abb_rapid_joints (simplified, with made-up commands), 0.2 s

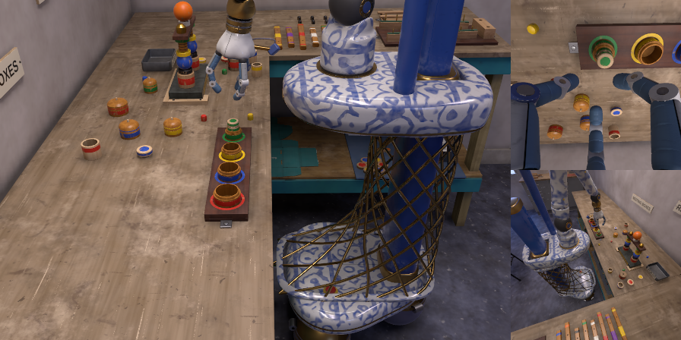R joints -38 8 -11 138 -3 26 -30, 360 143 984, 16 3 -99, 49 86 10, 47, tips 0 -31 146, 27 16 146, -27 16 146. Torso joints 591. Base. Camera 261 1313 1517, 3 -83 -55, -100 -2 -2
MoveAbsJ [-37.6,8.0,-10.5,137.9,-3.0,25.6,-30.1], v10, fine, tool0;
g_MoveTo 46.6;
Set_thumb [0.0,-31.3,146.3];
Set_index [27.2,15.9,146.5];
Set_middle [-26.9,15.7,146.2];
Set_torso [590.6];
Set_base [0.0,0.0,0.0];

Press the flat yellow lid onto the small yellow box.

MoveAbsJ [-32.1,2.6,-12.7,137.4,-2.0,32.4,-38.9], v300, fine, tool0;
g_MoveTo 47.1;
Set_thumb [0.0,-30.8,146.1];
Set_index [26.9,16.2,146.4];
Set_middle [-27.0,15.9,146.1];
Set_base [0.0,-0.2,0.0];
